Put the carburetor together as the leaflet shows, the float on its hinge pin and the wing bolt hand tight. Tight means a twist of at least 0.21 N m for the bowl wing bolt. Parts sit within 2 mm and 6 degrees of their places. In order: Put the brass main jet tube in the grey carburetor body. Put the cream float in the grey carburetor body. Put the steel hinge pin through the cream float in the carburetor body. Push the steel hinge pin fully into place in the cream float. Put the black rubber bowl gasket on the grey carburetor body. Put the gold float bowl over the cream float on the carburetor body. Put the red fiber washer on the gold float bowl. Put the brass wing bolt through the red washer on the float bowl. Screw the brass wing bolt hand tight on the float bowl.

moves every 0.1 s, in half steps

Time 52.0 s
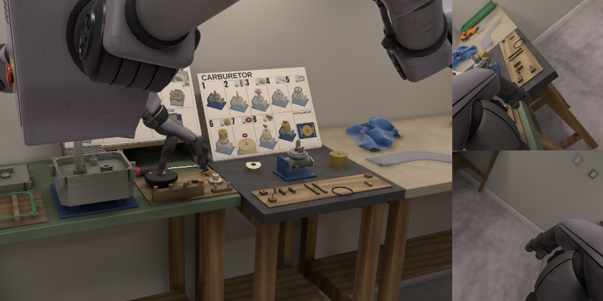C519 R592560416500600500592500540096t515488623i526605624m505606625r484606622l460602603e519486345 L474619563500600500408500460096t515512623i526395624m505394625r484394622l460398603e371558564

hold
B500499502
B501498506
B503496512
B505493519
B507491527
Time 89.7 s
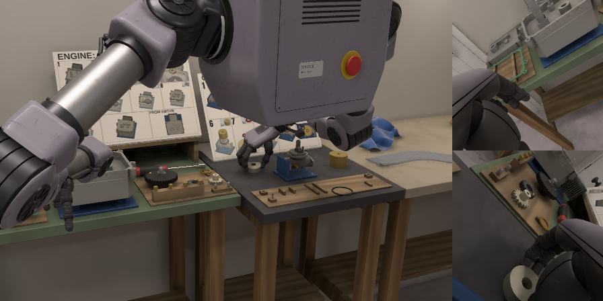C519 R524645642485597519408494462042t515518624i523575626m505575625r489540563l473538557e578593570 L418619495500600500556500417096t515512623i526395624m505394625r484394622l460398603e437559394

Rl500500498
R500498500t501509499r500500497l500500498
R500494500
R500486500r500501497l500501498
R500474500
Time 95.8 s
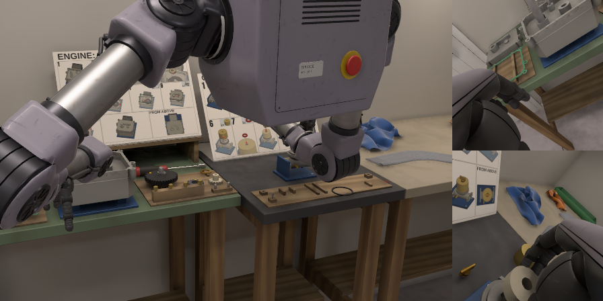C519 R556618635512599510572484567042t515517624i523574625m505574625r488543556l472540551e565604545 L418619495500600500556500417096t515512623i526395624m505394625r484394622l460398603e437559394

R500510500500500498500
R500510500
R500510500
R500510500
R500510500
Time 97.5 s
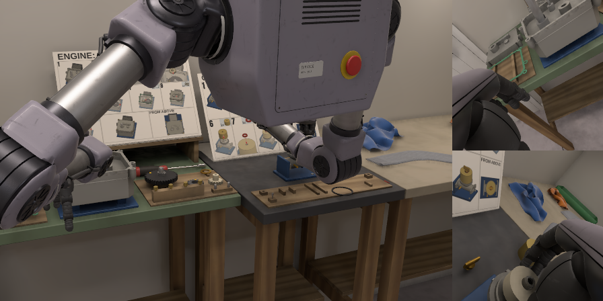C519 R556624635512599511572484567043t515517625i523575625m505575626r488543556l472540551e566605543 L418619495500600500556500417096t515512623i526395624m505394625r484394622l460398603e437559394

hold
Rt499500500i500501500m500501500
Rt500499500i500502500m500502500
Rt500495500i500505500m500505500
Ri501506500m500506500r500498505l500499504
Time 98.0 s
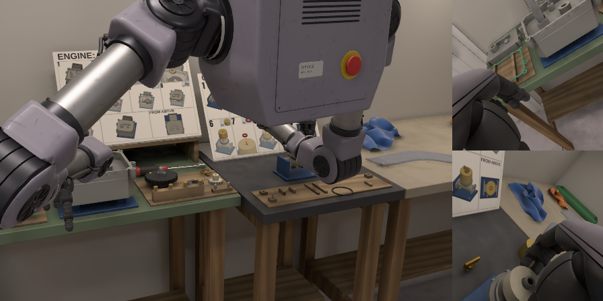C519 R556624635512599511572484567049t515514625i523578625m505578626r488543556l472540551e566605543 L418619495500600500556500417096t515512623i526395624m505394625r484394622l460398603e437559394

Rt500497500r500499505l501498505
Rr500499505l501498506
Rr500499505l500499504
Rr500499505l500500503
hold
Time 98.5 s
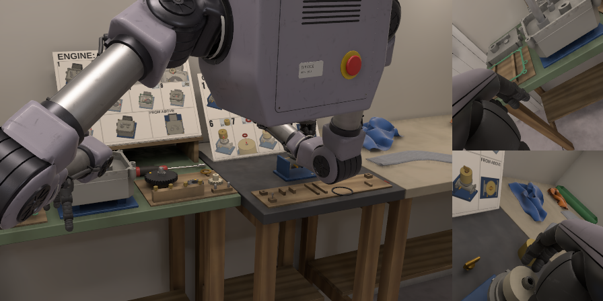C519 R556624635512599511572484567056t515511625i524582625m505582625r489540564l473538559e566605543 L418619495500600500556500417096t515512623i526395624m505394625r484394622l460398603e437559394

hold
R500484498
R500466498
R498460500
R500470502
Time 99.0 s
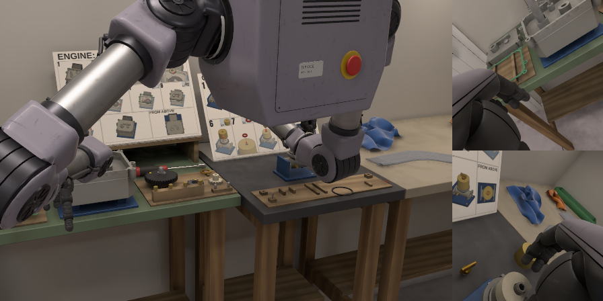C519 R556619635512599511572484567056t515511625i524582625m505582625r489540566l473538559e565604544 L418619495500600500556500417096t515512623i526395624m505394625r484394622l460398603e437559394

R500484500
hold
hold
hold
Ri500501501m500499500
Rt500495500i501507501m500489495
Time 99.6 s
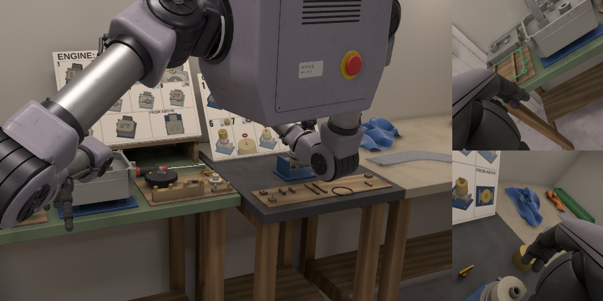C519 R556617635512599511572484567056t515511625i524583626m505581625r489540566l473538559e565604545 L418619495500600500556500417096t515512623i526395624m505394625r484394622l460398603e437559394

Rt500486501i501515501m500470479
Rt500480499i502518499m500465461
Rt500483498i501514498m500477458
Rm500492476
Rm500498492
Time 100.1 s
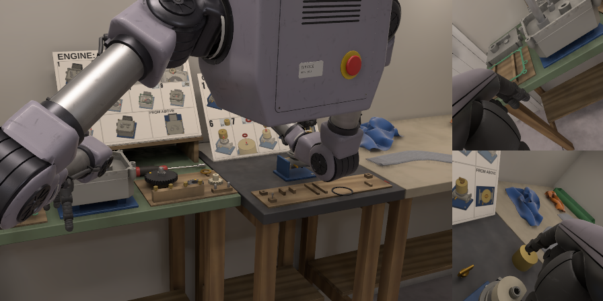C519 R556617635512599511572484567071t515488623i526605625m505543578r489540566l473538559e565604545 L418619495500600500556500417096t515512623i526395624m505394625r484394622l460398603e437559394

Rm500500496
hold
R497498494500496500500t501503501i500497501
R490498481498486500500t500507501i499493501
R479498464496474501500t500509501i499491501
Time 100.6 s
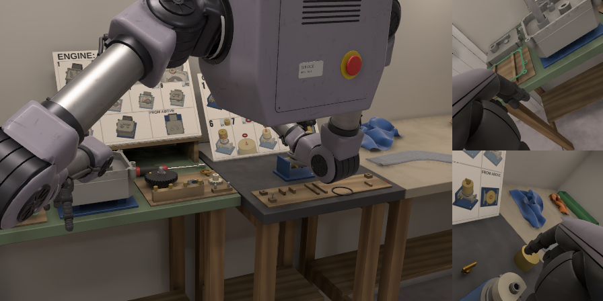C519 R555617633511599510568484572063t515493624i525599626m505543575r489540566l473538559e565605543 L418619495500600500556500417096t515512623i526395624m505394625r484394622l460398603e437559394

R472498451496462501500t500510501i499491500
R467498444496456501500t500510499i499491498
R468502440494452501500t500511493i499490493
R470508439494452501500t500511489i499490489
R475514443494452501500t500510486i499491487
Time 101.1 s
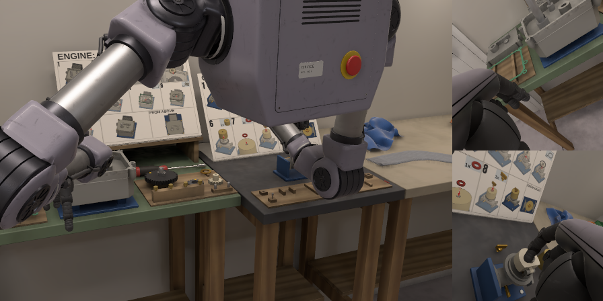C519 R547617618507599510534488593036t515511616i524581616m505543575r489540566l473538559e563607525 L418619495500600500556500417096t515512623i526395624m505394625r484394622l460398603e436559394

R479520442494450501500t500509490i499491491
R481522444494450503500t500509495i499491496
R483524446494452503500t500510499i499490499
R483524446494454501500t500510500i499490500
R483526444494452501500t500509500i499494500
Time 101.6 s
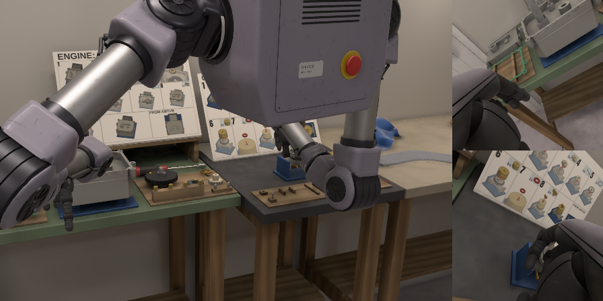C519 R541623604503600507491493599013t515526609i523566610m505543575r489540566l473538559e567606507 L418619495500600500556500417096t515512623i526395624m505394625r484394622l460398603e436559394

R483524446494452503500t500503499i500499499
R483524446494450503500t501500498i500494497m500500498r500500499l500500499
R483524446494452501500t500494500i500498500m500500499r500500501l500500501
R481526446494452501500t500498501
R481526446494452501500t500503501m500500501r500500501l500500501
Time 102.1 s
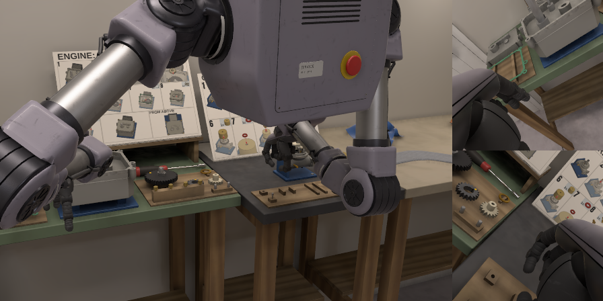C519 R537629590501600504450497587012t516526609i522563610m505543573r489540567l473538560e574603495 L418619495500600500556500417096t515512623i526395624m505394625r484394622l460398603e436559394

R486526451494456501500t501507498i500494497m500500499r500500499l500500499
R489530461494464501500t501514494i499487493m500500497r500500497l500500497
R491532475496476502500t499500500i500501500m500500501r500499500l500500499
R494532487t499497502m500500502r500500501l500500501
R499524494498496500500i501508504
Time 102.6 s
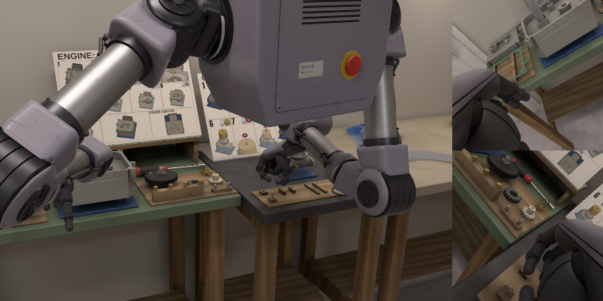C519 R534637582499600501432499573006t515531608i522561609m505543574r489540566l473538559e579602491 L418619495500600500556500417096t515512623i526395624m505394625r484394622l460398603e437559394

R500512500
hold
hold
hold
R502512498
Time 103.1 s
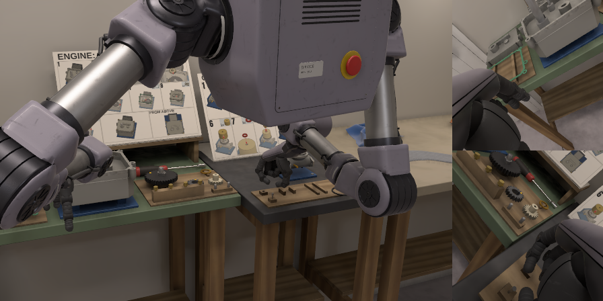C519 R534638582500600500431500573007t515530608i522562609m505543574r489540566l473538560e580602492 L418619495500600500556500417096t515512623i526395624m505394625r484394622l460398603e437559394

R502522498
R501524496
R500518498500502500500
R500518498
R500516500
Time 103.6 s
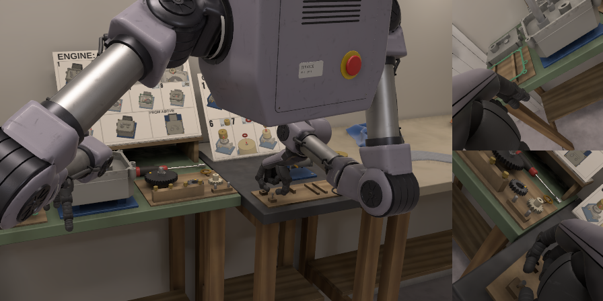C519 R534643582500600500432500573007t515530608i522562609m505544574r489540566l473538560e581601491 L418619495500600500556500417096t515512623i526395624m505394625r484394622l460398603e437559394

hold
hold
hold
Rt500504500i499497500
Rt501503500i500499500
Rt501504499i500497499m500500497r500500497l500500498
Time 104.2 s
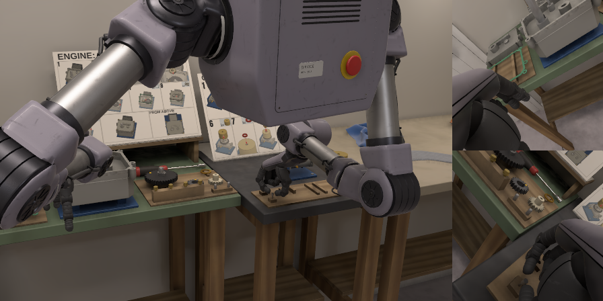C519 R534644582500600500432500573003t516534608i522560609m505544573r489540565l473538559e581601491 L418619495500600500556500417096t515512623i526395624m505394625r484394622l460398603e437559394

Rt500502500i500498500m500500501r500499500l500499500
Rt500500499i500498499m500500501r500499500l500499500
Rt500499501i500500501r500500501l500500501
Rt500499500i500499500
Rt500502499i500497499m500500498r500501498l500501498
Rt500502500i500497500m500500499r500500501l500501500
Rt500501500i500499500r500500501
Rt500503499i500498499m500500498r500500499l500500499
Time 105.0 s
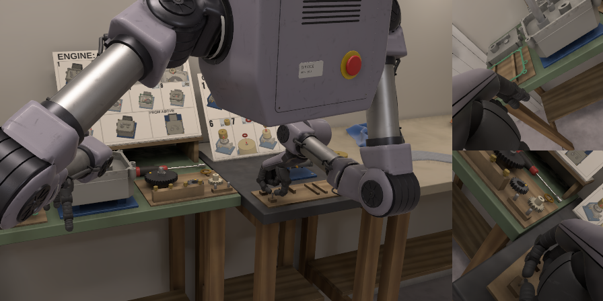C519 R534644582500600500432500573000t516536608i522556609m505544573r489540565l473538559e581601491 L418619495500600500556500417096t515512623i526395624m505394625r484394622l460398603e437559394

Rt500501500i500500501m500500501r500500501l500499501
Rt500503501i500496501r500500501
Rt500503501l500500501
Rt500504501i500495500
Rt500500499i500498499
Rt501502498i500497497m500500498r500500497l500500498
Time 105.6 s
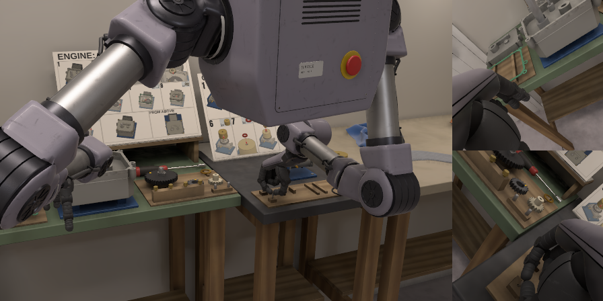C519 R534644582500600500432500573000t516538609i521553611m505543574r489540566l473538560e581601491 L418619495500600500556500417096t515512623i526395624m505394625r484394622l460398603e437559394

Rm500500497
Rt501504498i500496498m500500497r500500497l500500497
Rt500504499m500500497r500500497
Rm500500497r500500497l500500498
Rm500500497l500500498
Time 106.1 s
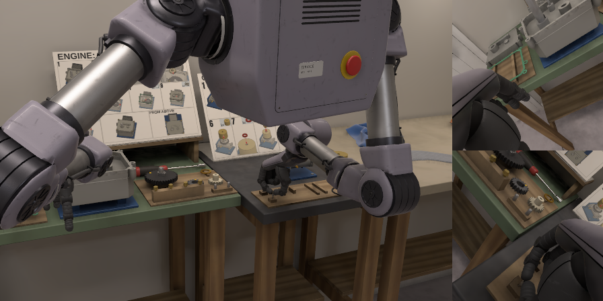C519 R534644582500600500432500573000t515538608i521553610m505544569r489540561l473538556e581601491 L418619495500600500556500417096t515512623i526395624m505394625r484394622l460398603e437559394

Rm500500497r500501498l500501498
hold
R500498500
R500492500
R500480500
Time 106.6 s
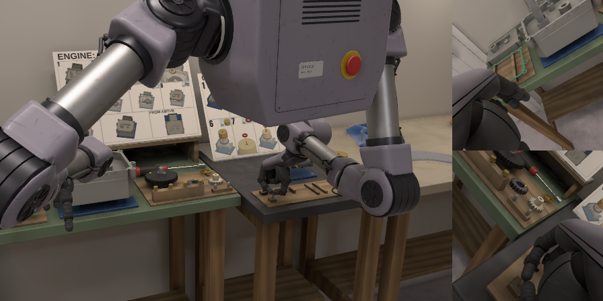C519 R534643582500600500432500573000t515538609i521553610m505544566r488541559l473539554e581601491 L418619495500600500556500417096t515512623i526395624m505394625r484394622l460398603e437559394

R500468500
R500464500
R500468500
R500478500
hold
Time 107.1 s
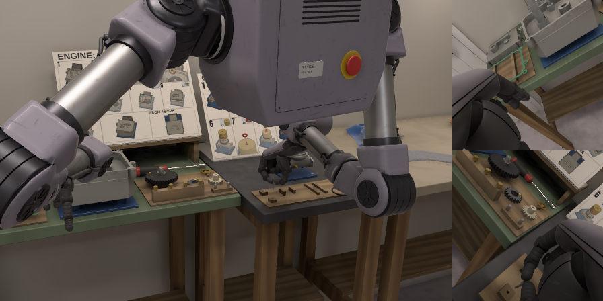C519 R534636582500600500432500573000t515538609i521553610m505544566r488541559l473539554e579601491 L418619495500600500556500417096t515512623i526395624m505394625r484394622l460398603e437559394

R500496500
hold
hold
R510494515491502505500
R520488528483504510500
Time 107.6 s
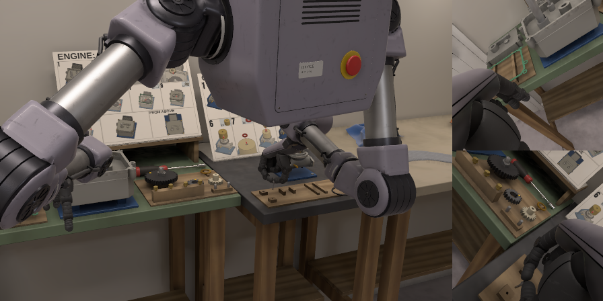C519 R535635582498600498432501574000t515538609i521553610m505544566r488541559l473539554e582602494 L418619495500600500556500417096t515512623i526395624m505394625r484394622l460398603e437559394

R534480544475506513500
R536480546470508516500
R541476551466510518500t502504497i500497498
R541476551466510518500
R540476549466510518500
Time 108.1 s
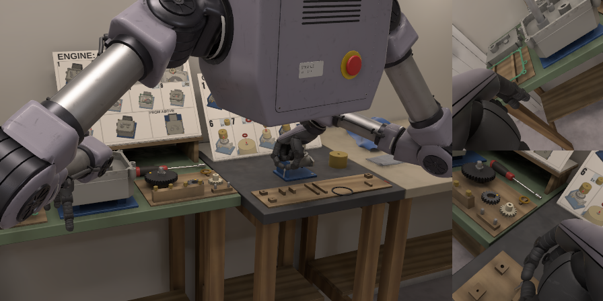C519 R543629593485595474437511577000t516538608i521553610m505544566r488541559l473539554e624588529 L418619496500600500556500417096t515512623i526395624m505394625r484394622l460398603e436559394

R543476553464512519500
R545476555464512521500
R545476555462512521500
R546476559462512521500
R544476561464514519500
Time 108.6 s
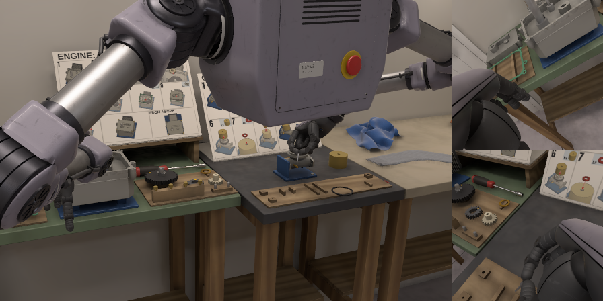C519 R554623606466578447441526577000t516538608i521553610m505544566r488541559l473539554e642546563 L418619496500600500556500417096t515512623i526395624m505394625r484394622l460398603e436559394

R544476559464514519500
R543478557462514521500
R539486550463514523500
R532496544464516521500
R528506543466520518500
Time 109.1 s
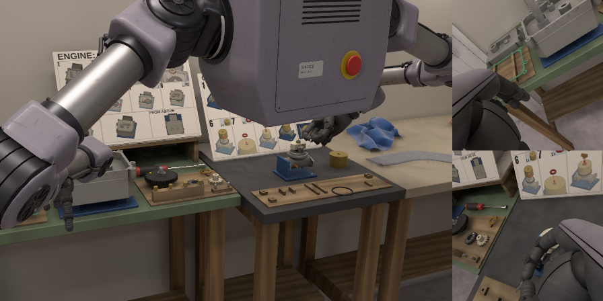C519 R564617619446550433445540574000t516538608i521553610m505544566r488541559l473539554e637553566 L418619495500600500556500417096t515512623i526395624m505394625r484394622l460398603e437559394

R523516537468522518500
R518524534468524516500
R516528534468526516500
R514530534470526516500
R514530532470526516500t500503499
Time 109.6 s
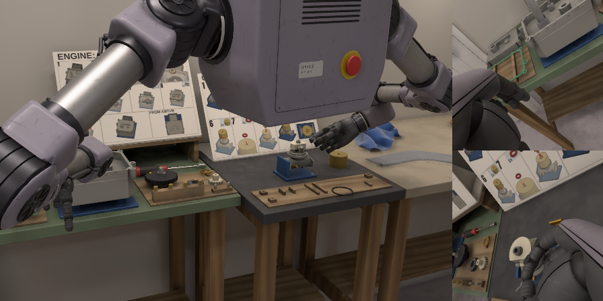C519 R568622629426521437454552572000t516538608i521553610m505544566r488541559l473539554e627568567 L418619495500600500556500417096t515512623i526395624m505394625r484394622l460398603e437559394

R514532532470526516500
R514528529471524514500
R507524523475520511500
R498516512483514508500
R488510503491508505500
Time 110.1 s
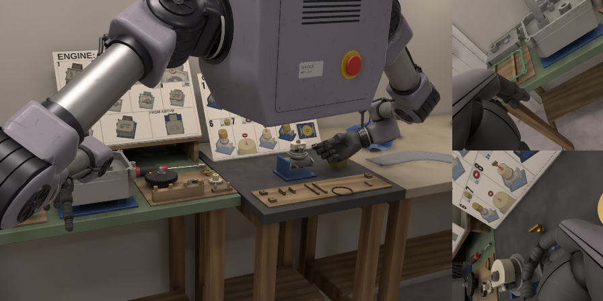C519 R570627636414498450460563566000t516538608i521553610m505544566r488541559l473539554e617575571 L418619495500600500556500417096t515512623i526395624m505394625r484394622l460398603e437559394

R481504496496504502500
R481502492498502500500
R487500494
hold
hold
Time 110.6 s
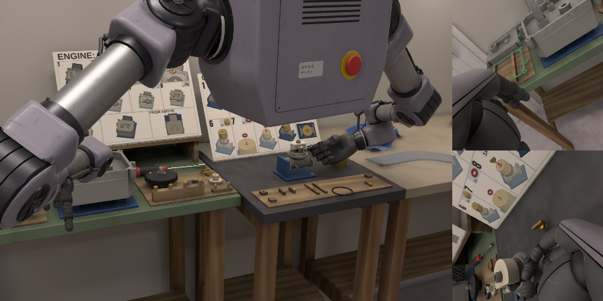C519 R566628635413496451461564566000t516538608i521553610m505544566r488541559l473539554e618576569 L418619495500600500556500417096t515512623i526395624m505394625r484394622l460398603e437559394

hold
R500500498504508501500
R500498498511516505500
R501500496513518506500
R500498498513518506500
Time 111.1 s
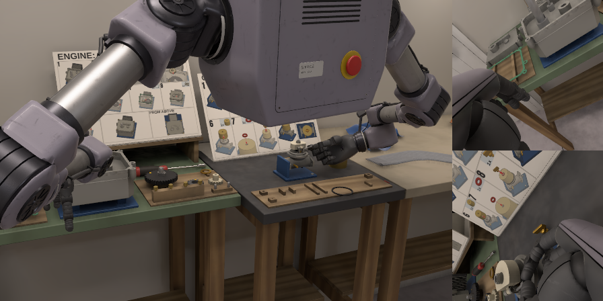C519 R566628635409497459465560572000t516538608i521553610m505544566r488541559l473539554e622575565 L418619495500600500556500417096t515512623i526395624m505394625r484394622l460398603e436559394

R500498498511518507500
R501498496511516505500
R499500496506510503500
R500500500
hold
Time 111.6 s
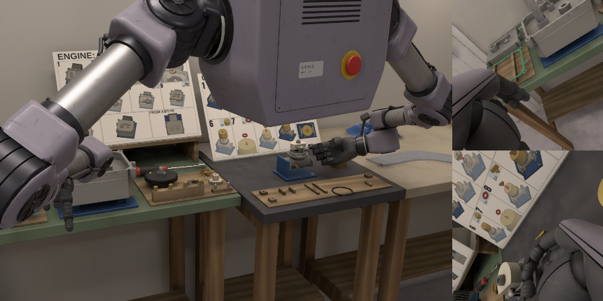C519 R566627634405496468471553580000t516538608i521553610m505544566r488541559l473539554e627573561 L418619495500600500556500417096t515512623i526395624m505394625r484394622l460398603e437559394

hold
hold
R500500500500500502500
R498500500
R498500500498500502500
R498500498498500502500
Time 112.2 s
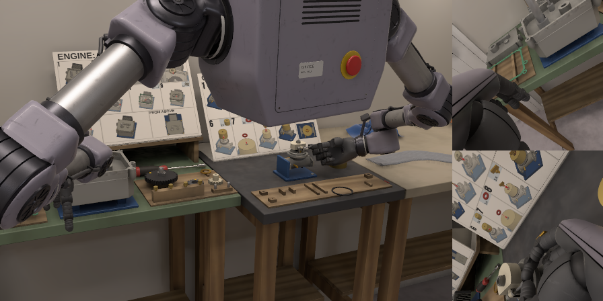C519 R566627635405495468471553580000t516538608i521553610m505544566r488541559l473539554e626574562 L418619495500600500556500417096t515512623i526395624m505394625r484394622l460398603e437559394

R498500498499500504500
hold
R496500499
R496500499
R494500497
